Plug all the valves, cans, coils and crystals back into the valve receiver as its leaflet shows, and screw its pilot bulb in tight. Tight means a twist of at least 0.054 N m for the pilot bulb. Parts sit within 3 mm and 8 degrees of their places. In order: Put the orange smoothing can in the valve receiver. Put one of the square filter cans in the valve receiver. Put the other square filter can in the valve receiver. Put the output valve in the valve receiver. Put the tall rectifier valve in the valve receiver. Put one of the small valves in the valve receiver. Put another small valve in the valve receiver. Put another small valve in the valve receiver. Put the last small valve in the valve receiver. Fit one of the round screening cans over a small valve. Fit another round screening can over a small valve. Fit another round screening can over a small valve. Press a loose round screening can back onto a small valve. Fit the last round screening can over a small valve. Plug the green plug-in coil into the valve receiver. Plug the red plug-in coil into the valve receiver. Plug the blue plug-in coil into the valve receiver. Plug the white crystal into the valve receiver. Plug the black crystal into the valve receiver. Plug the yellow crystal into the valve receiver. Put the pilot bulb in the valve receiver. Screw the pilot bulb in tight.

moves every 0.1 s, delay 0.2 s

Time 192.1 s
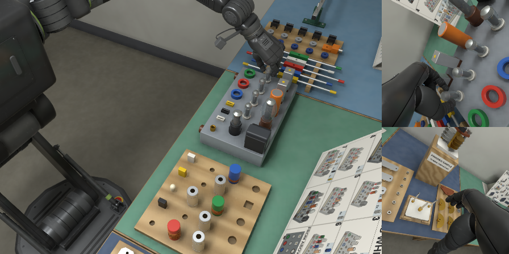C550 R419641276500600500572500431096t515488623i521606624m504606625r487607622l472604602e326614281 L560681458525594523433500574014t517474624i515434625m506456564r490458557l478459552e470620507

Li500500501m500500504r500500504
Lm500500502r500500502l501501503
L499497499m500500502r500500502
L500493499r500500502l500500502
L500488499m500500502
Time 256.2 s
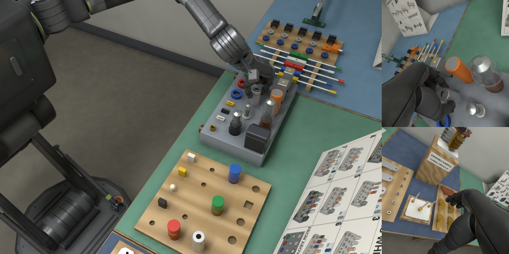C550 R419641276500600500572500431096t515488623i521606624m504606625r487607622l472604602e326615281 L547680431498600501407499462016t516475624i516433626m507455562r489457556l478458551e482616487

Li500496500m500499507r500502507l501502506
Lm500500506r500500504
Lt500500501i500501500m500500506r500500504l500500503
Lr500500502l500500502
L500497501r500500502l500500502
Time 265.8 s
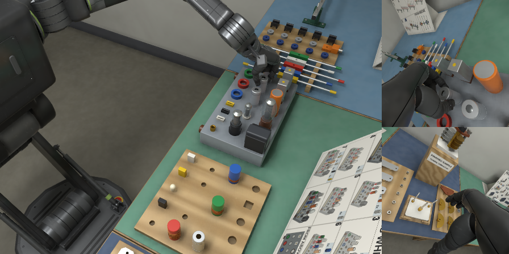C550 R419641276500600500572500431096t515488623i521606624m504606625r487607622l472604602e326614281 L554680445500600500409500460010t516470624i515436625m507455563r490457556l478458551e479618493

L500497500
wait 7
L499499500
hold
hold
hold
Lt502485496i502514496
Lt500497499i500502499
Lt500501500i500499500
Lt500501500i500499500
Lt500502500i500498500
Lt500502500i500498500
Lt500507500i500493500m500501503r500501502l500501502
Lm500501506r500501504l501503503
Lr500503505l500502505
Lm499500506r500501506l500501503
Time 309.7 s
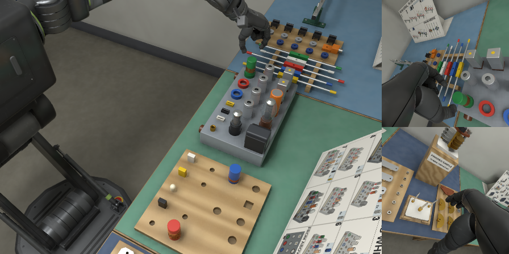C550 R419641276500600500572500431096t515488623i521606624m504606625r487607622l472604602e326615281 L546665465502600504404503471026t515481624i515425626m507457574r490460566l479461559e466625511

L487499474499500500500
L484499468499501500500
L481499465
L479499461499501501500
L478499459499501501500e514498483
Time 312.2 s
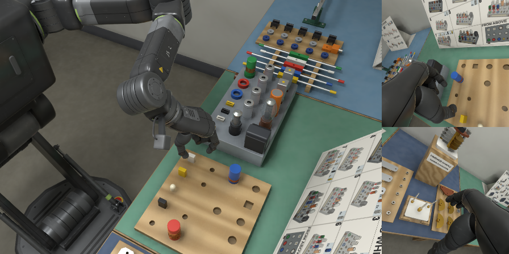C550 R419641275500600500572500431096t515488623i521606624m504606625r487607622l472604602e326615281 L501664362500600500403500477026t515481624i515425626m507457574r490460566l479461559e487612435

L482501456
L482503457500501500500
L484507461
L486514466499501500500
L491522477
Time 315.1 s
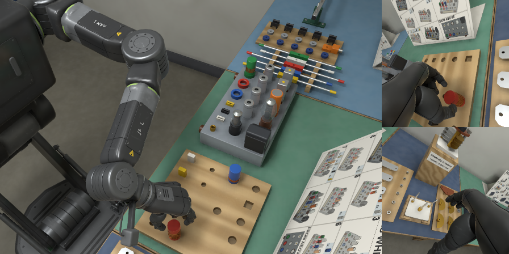C550 R419641275500600500572500431096t515488623i521606624m504606625r487607622l472604602e326615281 L490688333500600499402500479026t515481624i515425626m507457574r490460566l479461559e475627406

L499505502
hold
L500499501
hold
hold
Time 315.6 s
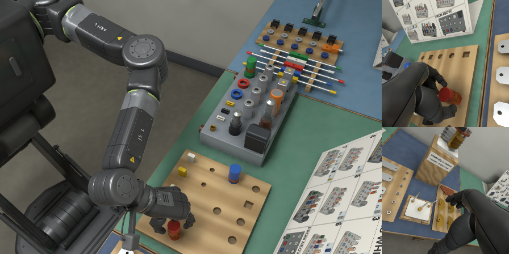C550 R419641275500600500572500431096t515488623i521606624m504606625r487607622l472604602e326614281 L490692333500600499402500479026t515481624i515425626m507457574r490460566l479461559e475629406

Lt500496500i500505500
hold
Lt500496500i500506500
Lt500497500i500506500
Lt500497500i500506500
Lt499497500i500506500
Lt499496500i500506500
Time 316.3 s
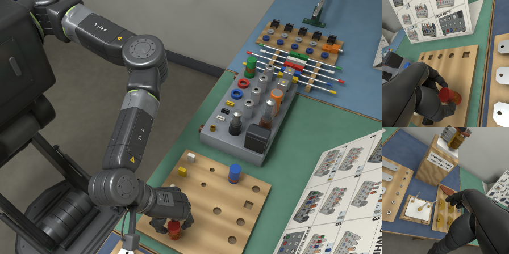C550 R419641275500600500572500431096t515488623i521606624m504606625r487607622l472604602e326615281 L490692333500600499402500479017t516477624i515432626m507457574r490460566l479461559e475628406

Lt500496499i501506498
Lt501488497i502513496m500500498r500499498l500500498
Lt502479494i503520492m500500497r500500497
Lt502477493i503521492l501500497
Lt503477493i504522492m500500497r500500497
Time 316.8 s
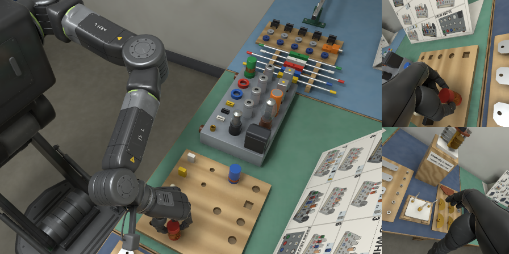C550 R419641275500600500572500431096t515488623i521606624m504606625r487607622l472604602e326615281 L490692333500600499402500479014t515475624i515436625m507456573r490460565l479461558e475628406

Lm500500497r500500497l501499498
Lm500500497l500500498
Lt502477493m500500497r500500497l500500498
L500498501
L500496501m500500497r500499497l500499498
L500492501e499493498
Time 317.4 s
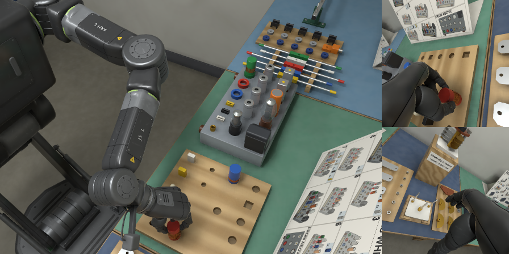C550 R419641275500600500572500431096t515488623i521606624m504606625r487607622l472604602e326615281 L490692333500600499402500479013t515474624i516436625m507456567r490460560l479460554e475628406

L499488502m500500497r500499498l500499498
L499485502
L500482502
L500478502t503477493m500499499r500499499l500499499
L500474504
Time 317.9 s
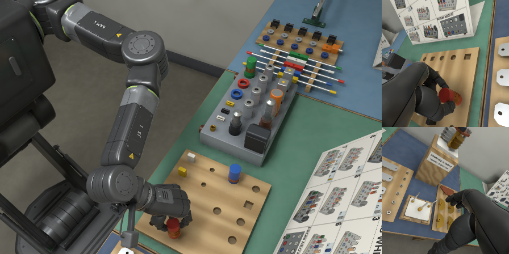C550 R419641275500600500572500431096t515488623i521606624m504606625r487607622l472604602e326614281 L490687333500600499402500479013t515474624i516436625m507456564r490459557l479459552e475625407

L500472506
L503471513r499499499
L506473521e510482518
L511479531
L514486538
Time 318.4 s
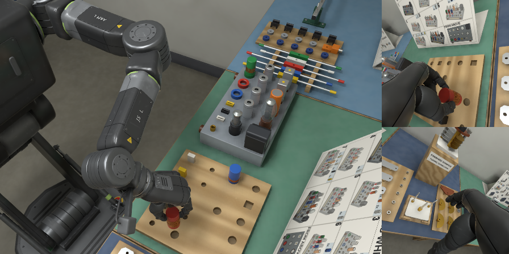C550 R419641275500600500572500431096t515488623i521606624m504606625r487607622l472604602e326614281 L490675336500600499402500479014t515474624i516436625m507455563r490458556l478458551e478618411

L515492544
L517493547
L517494548e514494544
L517494549e512494547
L516495549e509495547
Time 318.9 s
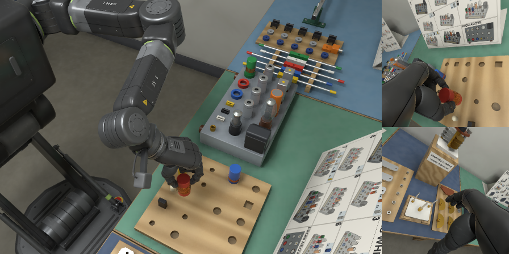C550 R419641276500600500572500431096t515488623i521606624m504606625r487607622l472604602e326614281 L498669356500600499402500479014t515474624i516436625m507455563r489458556l478458551e486615432

L516496548e506498545
L516495547
L515496547
L516497548501500500500
L518495548
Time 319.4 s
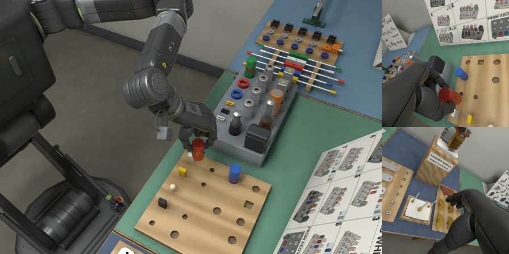C550 R419641276500600500572500431096t515488623i521606624m504606625r487607622l472604602e326614281 L506667379500600499402500479014t515474624i516436625m507455563r489458556l478458551e489614455

Re500501500 L519495548e493499547
L519496548e490499547
L520497548t504477493i503521492r500499500
L521498547
L522499546
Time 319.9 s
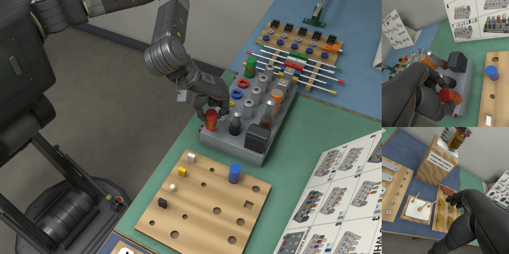C550 R419641276500600500572500431096t515488623i521606624m504606625r487607622l472604602e326615281 L515666402500600499402500479014t515474624i516436625m507455563r489457556l478458551e485614478

L522500546
L522501546
L522501546e481504534
L522500545
L522499542
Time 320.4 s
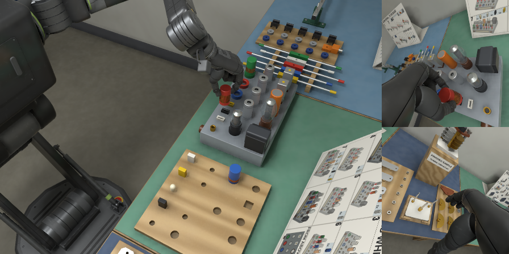C550 R419641276500600500572500431096t515488623i521606624m504606625r487607622l472604602e326614281 L526666424500600500402500479013t517474624i515436625m507455563r490457556l478458551e477618497

L520500539
L518499536
L516500532
L515501528
L513504525t501477493
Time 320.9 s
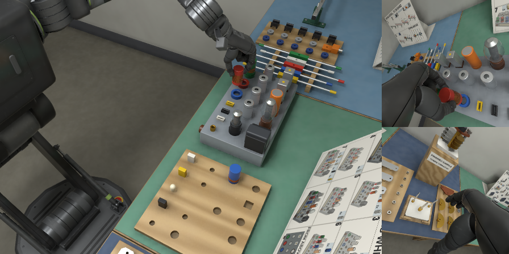C550 R419641276500600500572500431096t515488623i521606624m504606625r487607622l472604602e326614281 L535666444500600500402500479013t517474624i515436625m507455563r490457556l478458551e470620507

L511507520
L507512513
L503514507
L501513502
L500510500
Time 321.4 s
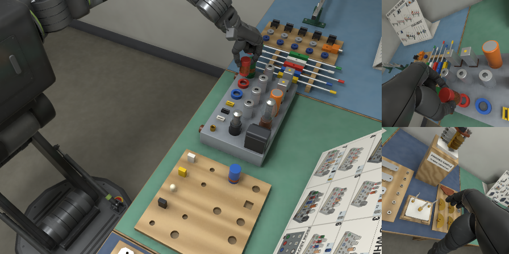C550 R419641276500600500572500431096t515488623i521606624m504606625r487607622l472604602e326614281 L541670454500600499402500479013t517474624i515436625m507455563r490457556l478458551e467622510

hold
L499501499
hold
hold
hold
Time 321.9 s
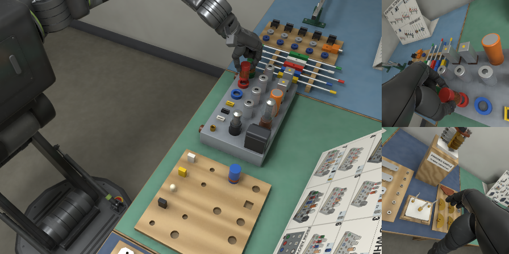C550 R419641276500600500572500431096t515488623i521606624m504606625r487607622l472604602e326614281 L541674454500600500402500479013t517474624i515436625m507455563r490457556l478458551e467622510

hold
L500499499
L500499498
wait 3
L499500500
L500501499501500500500t500478493
hold
L500501499501500501500
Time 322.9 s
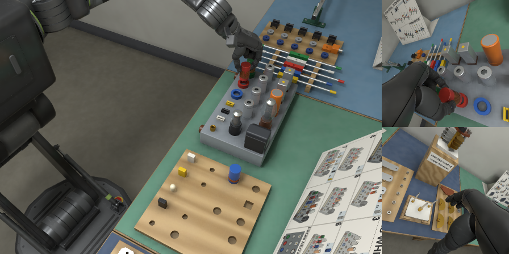C550 R419641276500600500572500431096t515488623i521606624m504606625r487607622l472604602e326614281 L541674453500600500402500479013t517474624i515436625m507455563r490457556l478458551e467622510

L500502500501500501500
L500502500
L500502500
L500502500
L499502500
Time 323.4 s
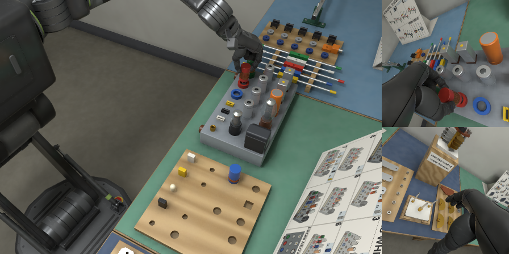C550 R419641276500600500572500431096t515488623i521606624m504606625r487607622l472604602e326614281 L541675453499600501402500479013t515474624i515436625m507455563r490457556l478458551e468622509

L499502500
L499502500
L500502500
L500502500
L500502500
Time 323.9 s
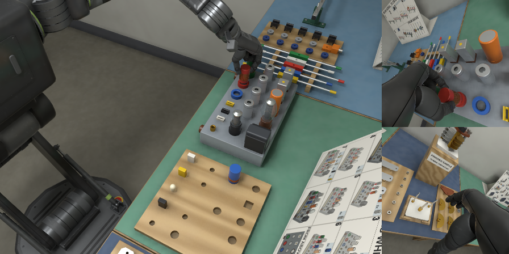C550 R419641276500600500572500431096t515488623i521606624m504606625r487607622l472604602e326614281 L541677453499600501402500479013t515474624i515436625m507455563r490457556l478458551e468623509

L499502500
L499503500
L499503500
L500502500t503477493
L500503500
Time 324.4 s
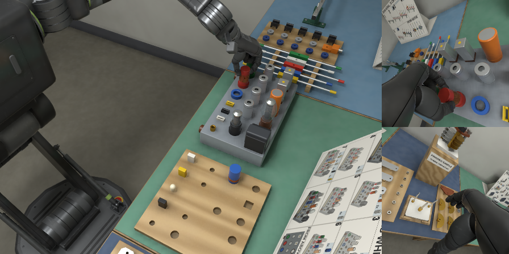C550 R419641276500600500572500431096t515488623i521606624m504606625r487607622l472604602e326614281 L541679453500600501402500479013t515474624i515436625m507455563r490457556l478458551e468623509

L500504500
L499505500
L499505500
L499506500
L500507500
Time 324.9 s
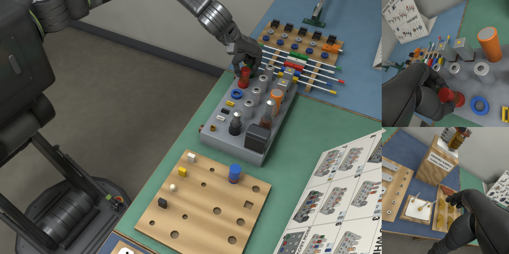C550 R419641276500600500572500431096t515488623i521606624m504606625r487607622l472604602e326614281 L541679453500600501402500479013t515474624i515436625m507455563r490457556l478458551e468623509

L499508500
L501500500500500500500
L500500500
hold
hold
hold
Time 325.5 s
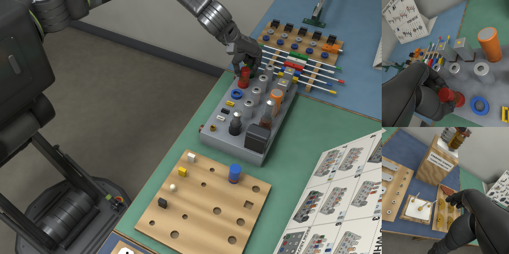C550 R419641276500600500572500431096t515488623i521606624m504606625r487607622l472604602e326614281 L541679453500600501402500479013t515474624i515436625m507455563r490457556l478458551e468623509

hold
L500500500501500501500
L500499500
L500498500
L499498500
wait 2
